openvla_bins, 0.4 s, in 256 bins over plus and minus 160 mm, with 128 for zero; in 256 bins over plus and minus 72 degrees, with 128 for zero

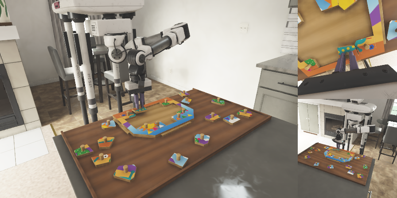R -43 30 892, 4 91 41, -90 21 -38, 13. Base. Camera 1358, -4 -91 -40

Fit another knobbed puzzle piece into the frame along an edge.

128 133 131 128 128 128 18 128 128 128
